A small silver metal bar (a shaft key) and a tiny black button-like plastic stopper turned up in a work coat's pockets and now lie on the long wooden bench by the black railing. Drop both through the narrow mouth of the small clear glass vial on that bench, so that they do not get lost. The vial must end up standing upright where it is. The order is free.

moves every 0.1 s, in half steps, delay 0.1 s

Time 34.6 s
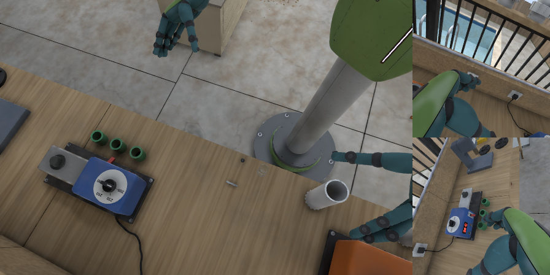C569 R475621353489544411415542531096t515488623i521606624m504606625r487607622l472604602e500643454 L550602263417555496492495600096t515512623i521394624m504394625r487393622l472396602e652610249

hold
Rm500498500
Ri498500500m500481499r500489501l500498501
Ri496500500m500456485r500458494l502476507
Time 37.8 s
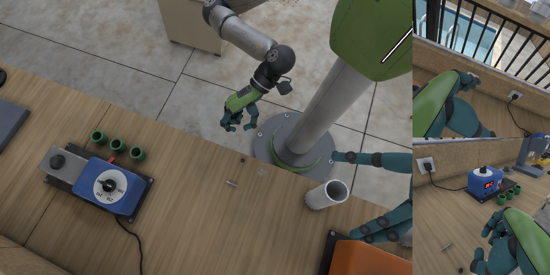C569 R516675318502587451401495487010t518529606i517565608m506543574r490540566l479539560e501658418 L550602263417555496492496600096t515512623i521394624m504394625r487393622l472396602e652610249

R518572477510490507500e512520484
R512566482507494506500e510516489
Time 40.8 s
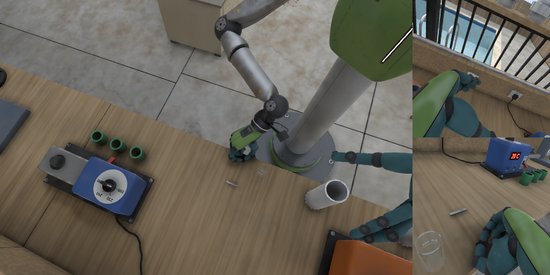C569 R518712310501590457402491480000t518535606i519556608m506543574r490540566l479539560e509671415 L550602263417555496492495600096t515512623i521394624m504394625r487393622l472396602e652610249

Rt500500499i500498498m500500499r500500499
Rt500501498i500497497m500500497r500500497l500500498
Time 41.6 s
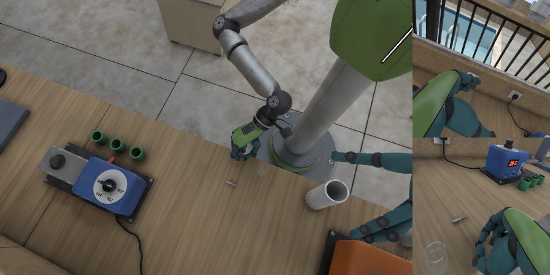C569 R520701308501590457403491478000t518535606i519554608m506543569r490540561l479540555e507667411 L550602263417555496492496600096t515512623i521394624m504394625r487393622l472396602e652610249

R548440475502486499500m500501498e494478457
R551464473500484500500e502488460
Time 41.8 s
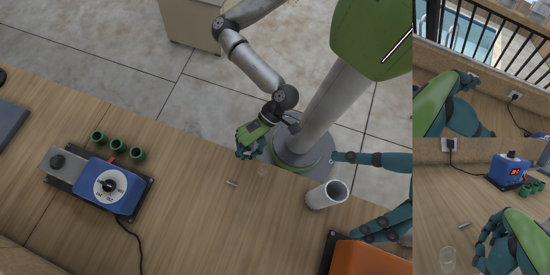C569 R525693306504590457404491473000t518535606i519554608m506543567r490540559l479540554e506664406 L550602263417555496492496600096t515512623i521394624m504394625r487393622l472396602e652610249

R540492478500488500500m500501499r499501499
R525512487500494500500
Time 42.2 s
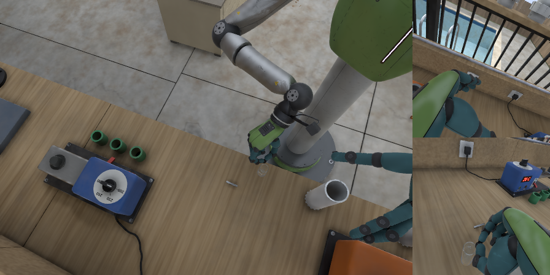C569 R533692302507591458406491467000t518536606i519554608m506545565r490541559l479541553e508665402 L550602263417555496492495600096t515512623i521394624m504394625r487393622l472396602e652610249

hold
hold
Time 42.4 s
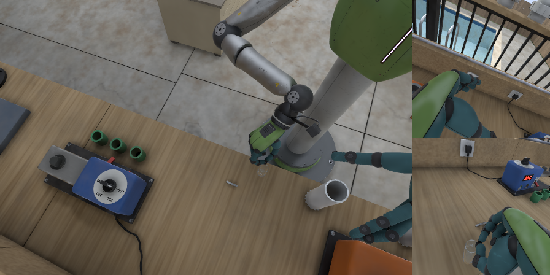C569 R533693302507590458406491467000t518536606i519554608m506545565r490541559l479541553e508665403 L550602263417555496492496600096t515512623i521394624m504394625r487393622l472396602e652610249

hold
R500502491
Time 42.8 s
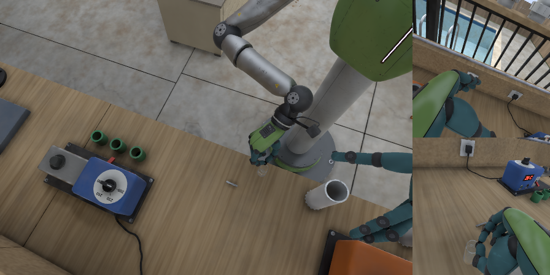C569 R533693300507590458406491467000t518536606i519554608m506545565r490541559l479541553e509665401 L550602263417555496492495600096t515512623i521394624m504394625r487393622l472396602e652610249

R500518489
R502520495
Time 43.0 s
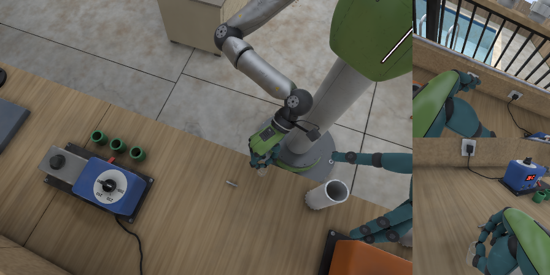C569 R533694299507590458406491467000t518536606i519554608m506545565r490541559l479541553e509665401 L550602263417555496492495600096t515512623i521394624m504394625r487393622l472396602e652610249

R501518497
hold
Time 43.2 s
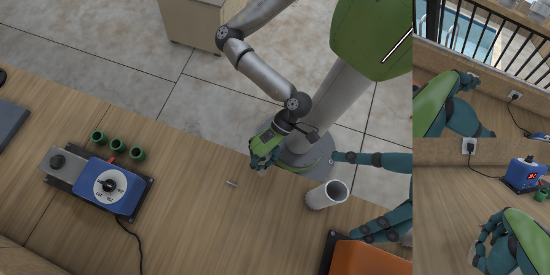C569 R533697299507590458406491467000t518536606i519554608m506545565r490541559l479541553e510667401 L550602263417555496492495600096t515512623i521394624m504394625r487393622l472396602e652610249

hold
hold
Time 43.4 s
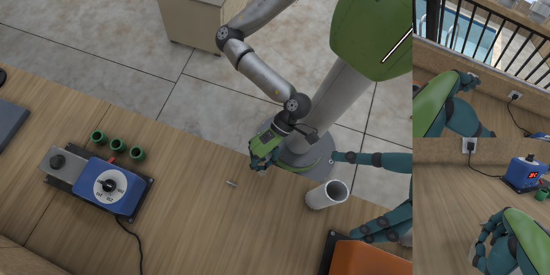C569 R533697299507590458406491467000t518536606i519554608m506545565r490541559l479541553e510667401 L550602263417555496492495600096t515512623i521394624m504394625r487393622l472396602e652610249

Rt500502500i500498499
Rt500501500i500499500
Rt500499500i500501500
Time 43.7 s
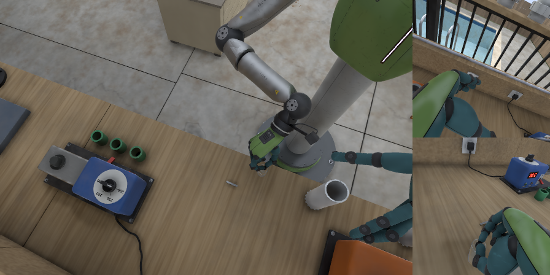C569 R533697299507590458406491467000t517535606i519554608m506545565r490541559l479541553e510667401 L550602263417555496492495600096t515512623i521394624m504394625r487393622l472396602e652610249

Rt500498500i500502500
Rt500497499i500502499
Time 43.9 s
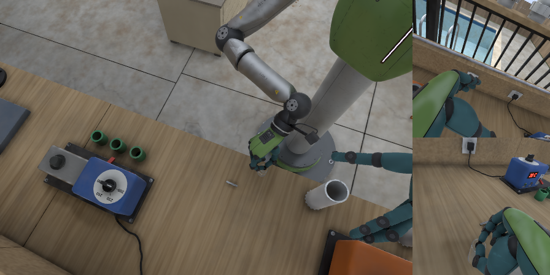C569 R533697299507590458406491467000t517534606i519555609m506545565r490541559l479541553e510667401 L550602263417555496492495600096t515512623i521394624m504394625r487393622l472396602e652610249

Rt500497500i500503500
Rt500495500i499508500m500499503r500500502l500500502
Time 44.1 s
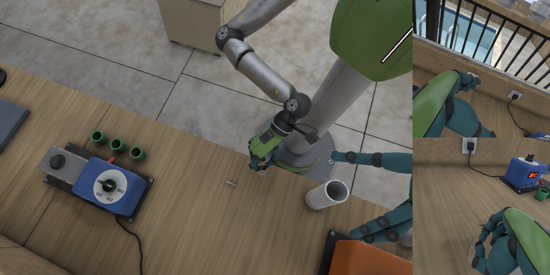C569 R533697299507590458406491467002t517533606i519556608m506545565r490541559l479541553e510667401 L550602263417555496492495600096t515512623i521394624m504394625r487393622l472396602e652610249

Rt500497501m500499505r500500503l500500503
Rt500499500m500500506r500500504
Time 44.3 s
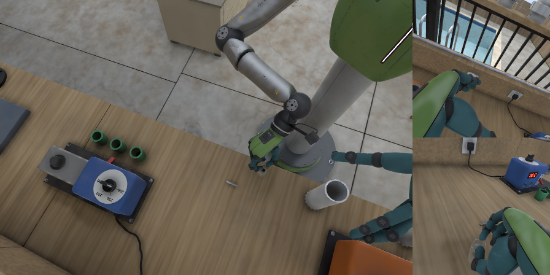C569 R533697299507590458406491467006t517531606i519559608m506544566r490541559l478541554e510667401 L550602263417555496492495600096t515512623i521394624m504394625r487393622l472396602e652610249

Rm500500505r500501503
R497494499500498500500r500500502l500500502
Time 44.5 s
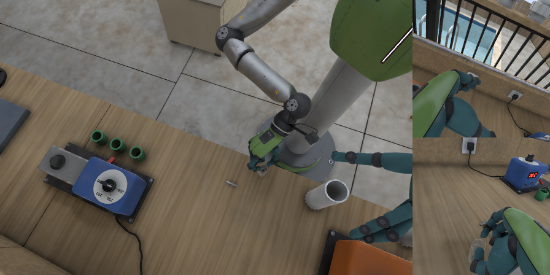C569 R533697299507590458406491467010t517529606i518564608m506544571r490541562l478541556e510667401 L550602263417555496492495600096t515512623i521394624m504394625r487393622l472396602e652610249

R493480499m500500502r500500502
R483470496500492500500e482474504
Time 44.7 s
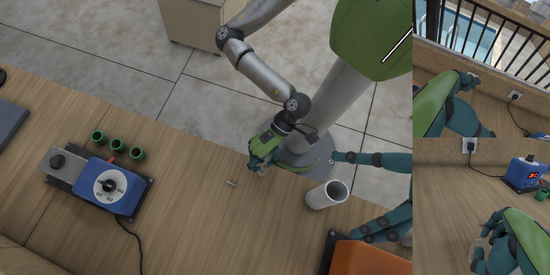C569 R533696299507590458406491466009t517530606i518564608m506544573r490541564l478541557e509666401 L550602263417555496492495600096t515512623i521394624m504394625r487393622l472396602e652610249

R471468493503480501500m500500501r500500502l500499501
R457472493504472500500r500499501
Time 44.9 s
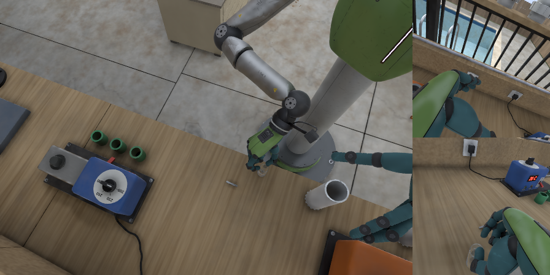C569 R531693298509591458408491462009t517530606i518564608m506544574r490541564l478541558e506662402 L550602263417555496492495600096t515512623i521394624m504394625r487393622l472396602e652610249

R450480491506466499500r500499501
R449490489506464499500l501499501
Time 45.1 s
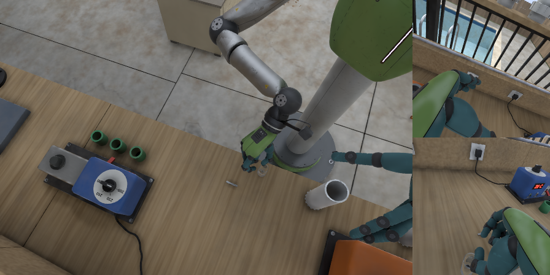C569 R526690297513591462413492451009t517530606i518564608m506544574r490541565l478540558e503658406 L550602263417555496492495600096t515512623i521394624m504394625r487393622l472396602e652610249

R448496490504464500500
R448506490504464500500
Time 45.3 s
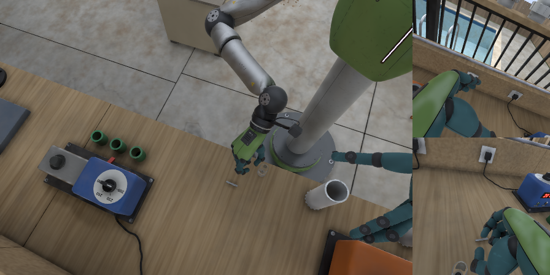C569 R520689296518592466421494440009t517530606i518564608m506544574r490540566l478539559e500654409 L550602263417555496492495600096t515512623i521394624m504394625r487393622l472396602e652610249

R449516489504464500500e482466514
R449528489504466500500
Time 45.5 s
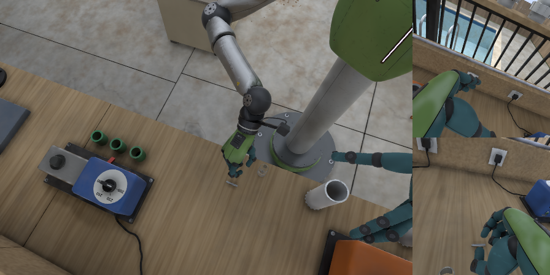C569 R515690295523593471430495429009t517530606i518564608m506544574r490540566l479539559e498650410 L550602263417555496492496600096t515512623i521394624m504394625r487393622l472396602e652610249

R450540491504468500500
R462550493503472501500
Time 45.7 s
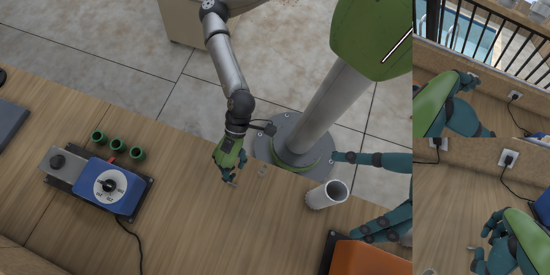C569 R509694294526593476439496421009t517530606i518564608m506544574r490540566l479539559e498648410 L550602263417555496492496600096t515512623i521394624m504394625r487393622l472396602e652610249

R473558494503480501500
R483556496503490501500
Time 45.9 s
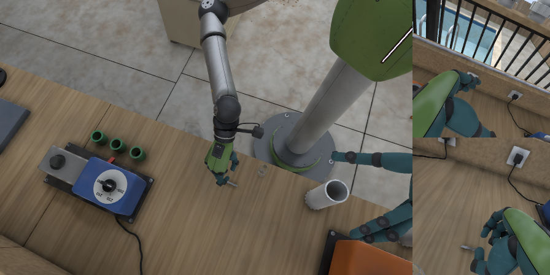C569 R506700293528594479447497415009t517530606i518564608m506544574r490540566l479539559e498649409 L550602263417555496492496600096t515512623i521394624m504394625r487393622l472396602e652610249

R493544499501496502500
R500526500
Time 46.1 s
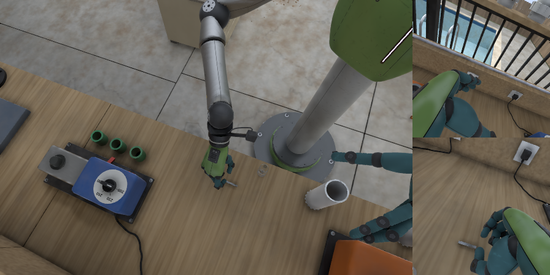C569 R504705293529594481450498413009t517530606i518564608m506544574r490540566l479539559e499651409 L549602263417555496492496600096t515512623i521394624m504394625r487393622l472396602e652610249

hold
hold
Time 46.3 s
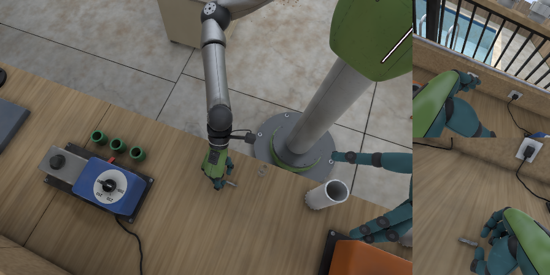C569 R504708293528594481450497413009t517530606i518564608m506544574r490540566l479539559e499652409 L550602263417555496492496600096t515512623i521394624m504394625r487393622l472396602e652610249

hold
R500500500
R501504497
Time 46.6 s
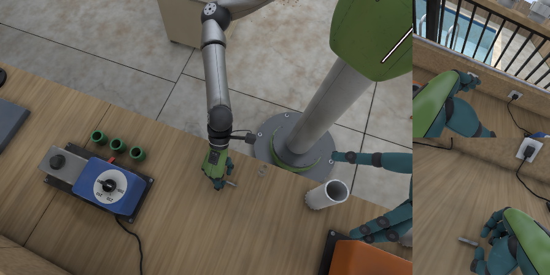C569 R504708293528594481450497413009t517530606i518564608m506544574r490540566l479539559e499652409 L550602263417555496492496600096t515512623i521394624m504394625r487393622l472396602e652610249

R504506494
R505506491
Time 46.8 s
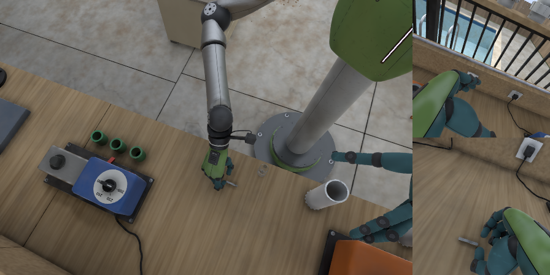C569 R504708293528594481450497413009t517530606i518564608m506544574r490540566l479539559e500652408 L550602263417555496492495600096t515512623i521394624m504394625r487393622l472396602e652610249

R504506494
R504506494
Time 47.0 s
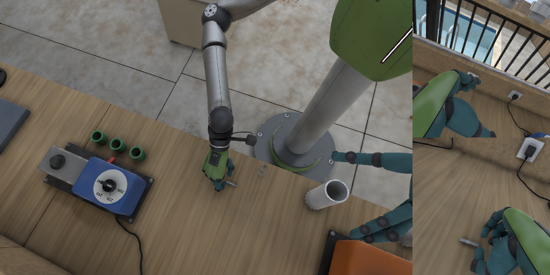C569 R505709292528594481450497413009t517530606i518564608m506544574r490540566l479539559e500653407 L550602263417555496492495600096t515512623i521394624m504394625r487393622l472396602e652610249

R504506494
R504508494
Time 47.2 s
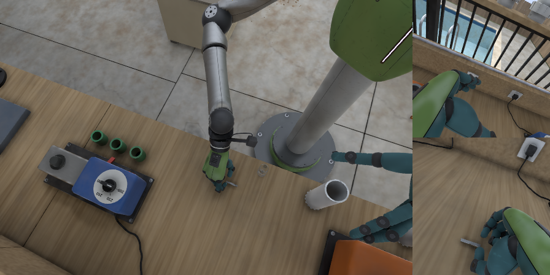C569 R505709291528594481450497413009t517530606i518564608m506544574r490540566l479539559e500653406 L550602263417555496492496600096t515512623i521394624m504394625r487393622l472396602e652610249

R503508497
R502508499
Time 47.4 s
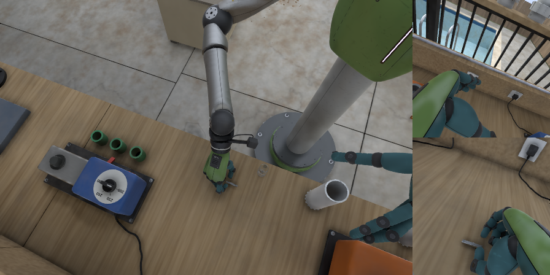C569 R506710291528594481450497413009t517530606i518564608m506544574r490540566l479539559e501654406 L550602263417555496492495600096t515512623i521394624m504394625r487393622l472396602e652610249

R500510500
R500510500
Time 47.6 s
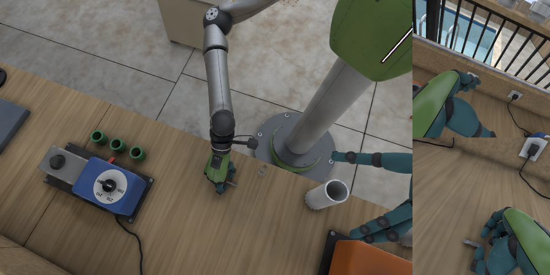C569 R506711291528594481450497413009t517530606i518564608m506544574r490540566l479539559e501654406 L550602263417555496492495600096t515512623i521394624m504394625r487393622l472396602e652610249

R499508498
R499506498
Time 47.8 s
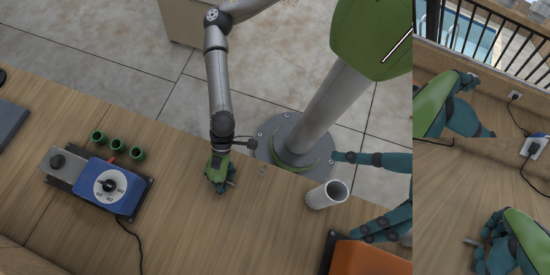C569 R506712291528594481450497413009t517530606i518564608m506544574r490540566l479539559e501655406 L550602263417555496492495600096t515512623i521394624m504394625r487393622l472396602e652610249

R500506500
R500506500
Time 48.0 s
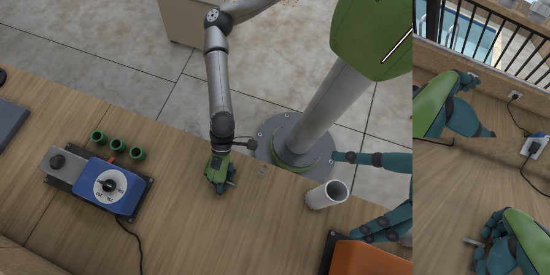C569 R506713290528594481450497413009t517530606i518564608m506544574r490540566l479539559e501655406 L550602263417555496492495600096t515512623i521394624m504394625r487393622l472396602e652610249

R500506500
R500506500
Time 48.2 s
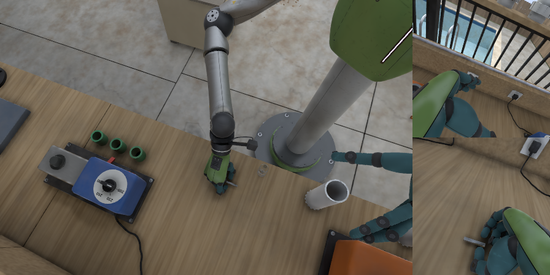C569 R506714290528594481450497413009t517530606i518564608m506544574r490540566l479539559e502655406 L550602263417555496492496600096t515512623i521394624m504394625r487393622l472396602e652610249

R500506500
R500508500t500500501
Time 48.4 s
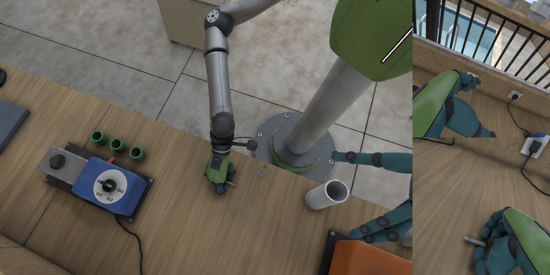C569 R506714290528594481450497413009t518530606i518564608m506544574r490540566l479539559e502655405 L550602263417555496492496600096t515512623i521394624m504394625r487393622l472396602e652610249

R500500500
hold
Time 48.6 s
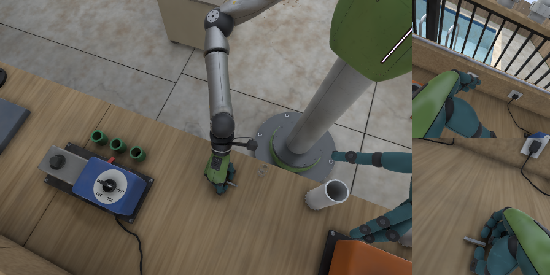C569 R506714291528594481450497413009t518530606i518564608m506544574r490540566l479539559e502655405 L550602263417555496492496600096t515512623i521394624m504394625r487393622l472396602e652610249

hold
hold
hold
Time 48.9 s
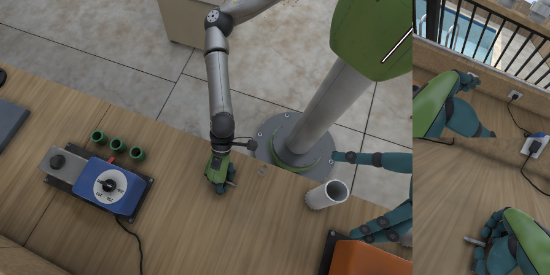C569 R506714291528594481450497413009t518530606i518564608m506544574r490540566l479539559e502655405 L550602263417555496492496600096t515512623i521394624m504394625r487393622l472396602e652610249

hold
Rt500505500i500494499
hold
Ri501495500
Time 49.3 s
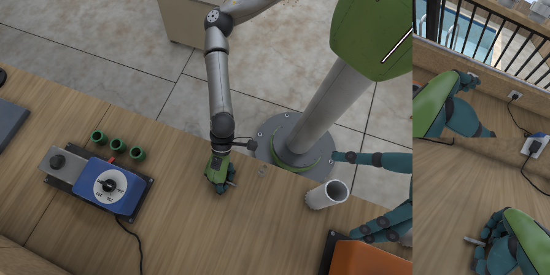C569 R506714291528594481450497413003t518533606i518559608m506544574r490540566l479539559e502655406 L550602263417555496492496600096t515512623i521394624m504394625r487393622l472396602e652610249

Ri501495500
Rt500501500i501495500
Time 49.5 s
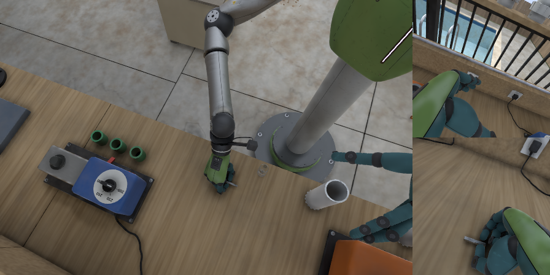C569 R506714291528594481450497413000t518535606i519557608m506544574r490540566l479539559e502655406 L550602263417555496492496600096t515512623i521394624m504394625r487393622l472396602e652610249

Rt500502500i500495500
Rt500503500i500496500
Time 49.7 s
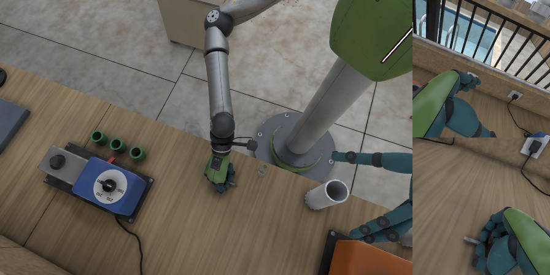C569 R506714291528594481450497413000t518536606i519554608m506544574r490540566l479539559e502655406 L550602263417555496492495600096t515512623i521394624m504394625r487393622l472396602e652610249

Rt500499500i500499500
Rt500501499i501498498m500500499r500500499l500500499
Rt500503498i501497497m500500497r500500497l501500497
hold
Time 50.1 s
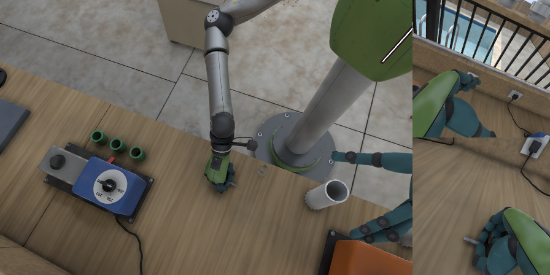C569 R506714291528594481450497413000t518536606i519553608m506544573r490540565l479539559e502655406 L550602263417555496492495600096t515512623i521394624m504394625r487393622l472396602e652610249

Ri500496498m500500497r500500497l501501497
Ri500497499m500500497r500500497
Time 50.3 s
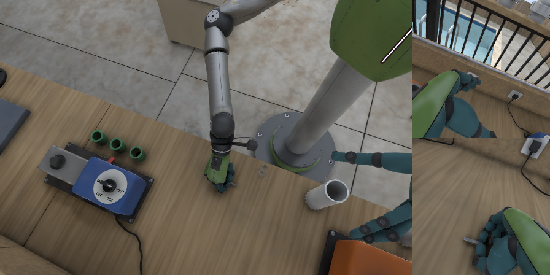C569 R506714291528594481450497413000t518536606i519553607m506544571r490540563l479539557e502655406 L550602263417555496492495600096t515512623i521394624m504394625r487393622l472396602e652610249

Rt500502499m500500497l500500498
R500502500i500498499m500500497r500501498l500500499
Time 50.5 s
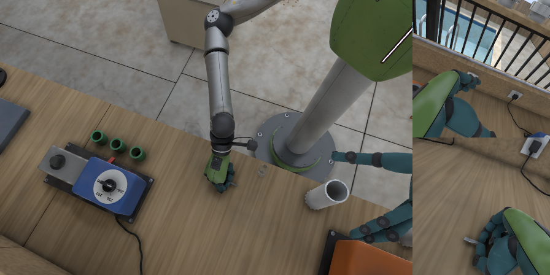C569 R506714290528594481450497413000t518536606i519553608m506544570r490540562l479540555e502655406 L550602263417555496492495600096t515512623i521394624m504394625r487393622l472396602e652610249

R500492500m500500499
R503478501
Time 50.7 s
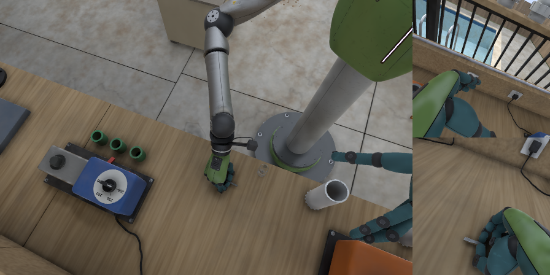C569 R506714291528594481450497413000t518536606i519553608m507544568r490541560l479540554e501655406 L550602263417555496492495600096t515512623i521394624m504394625r487393622l472396602e652610249

R507462501502498504500
R515450504503492512500
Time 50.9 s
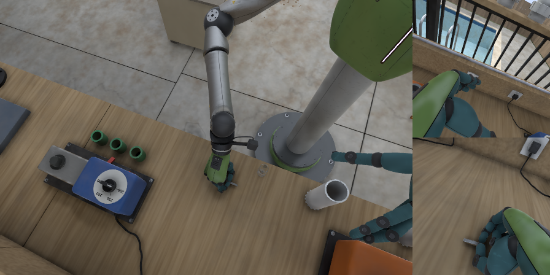C569 R506711291528594481450497413000t518536606i519553608m507544568r490541560l479540554e501654406 L550602263417555496492495600096t515512623i521394624m504394625r487393622l472396602e652610249

R522444506504488520500
R527450506505486526500
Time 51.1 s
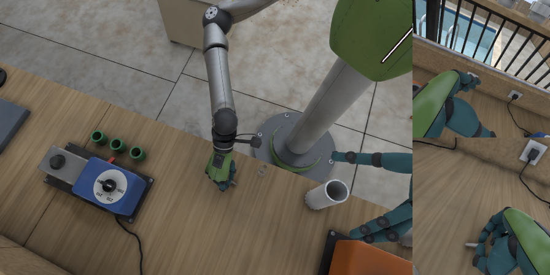C569 R507706291525595482453496412000t518536606i519553608m507544568r490541560l479540554e500652406 L550602263417555496492495600096t515512623i521394624m504394625r487393622l472396602e652610249

R528454505506484528500
R527460506506482528500
